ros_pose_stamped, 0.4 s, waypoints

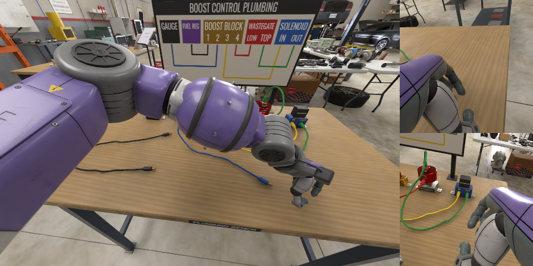R 424 -404 1041, 8 40 -91, 98 -19 0, 14, tips 17 27 106, 17 68 108, 6 44 74, -10 40 66. L 374 -242 892, -34 -22 -92, -55 84 0, 15, tips 18 -26 106, 17 -68 107, 6 -44 73, -10 -41 64. Base. Camera 196 9 1229, 77 8 -63, 10 -100 0
right_pose: {position: {x: 0.4238, y: -0.4042, z: 1.0409}, orientation: {x: -0.753, y: -0.624, z: -0.161, w: 0.131}}
right_gripper: {position: 0.0140}
right_thumb: {thumb_x: 0.0168, thumb_y: 0.0266, thumb_z: 0.1065}
right_index: {index_x: 0.0172, index_y: 0.0676, index_z: 0.1076}
right_middle: {middle_x: 0.0061, middle_y: 0.0436, middle_z: 0.0741}
right_ring: {ring_x: -0.0100, ring_y: 0.0404, ring_z: 0.0657}
left_pose: {position: {x: 0.3738, y: -0.2422, z: 0.8923}, orientation: {x: 0.280, y: -0.938, z: 0.059, w: 0.197}}
left_gripper: {position: 0.0149}
left_thumb: {thumb_x: 0.0178, thumb_y: -0.0258, thumb_z: 0.1064}
left_index: {index_x: 0.0173, index_y: -0.0677, index_z: 0.1075}
left_middle: {middle_x: 0.0060, middle_y: -0.0438, middle_z: 0.0727}
left_ring: {ring_x: -0.0100, ring_y: -0.0406, ring_z: 0.0643}
base: {forward: 0.0000, left: 0.0000, turn_left: 0.000}

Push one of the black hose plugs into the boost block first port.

right_pose: {position: {x: 0.4239, y: -0.4042, z: 1.0409}, orientation: {x: -0.753, y: -0.624, z: -0.161, w: 0.131}}
right_gripper: {position: 0.0138}
right_thumb: {thumb_x: 0.0165, thumb_y: 0.0265, thumb_z: 0.1062}
right_index: {index_x: 0.0172, index_y: 0.0678, index_z: 0.1075}
right_middle: {middle_x: 0.0061, middle_y: 0.0437, middle_z: 0.0738}
right_ring: {ring_x: -0.0100, ring_y: 0.0402, ring_z: 0.0652}
left_pose: {position: {x: 0.3733, y: -0.2423, z: 0.8972}, orientation: {x: 0.280, y: -0.938, z: 0.059, w: 0.198}}
left_gripper: {position: 0.0150}
left_thumb: {thumb_x: 0.0177, thumb_y: -0.0259, thumb_z: 0.1063}
left_index: {index_x: 0.0172, index_y: -0.0684, index_z: 0.1070}
left_middle: {middle_x: 0.0057, middle_y: -0.0440, middle_z: 0.0732}
left_ring: {ring_x: -0.0100, ring_y: -0.0405, ring_z: 0.0658}
base: {forward: 0.0002, left: 0.0001, turn_left: 0.000}
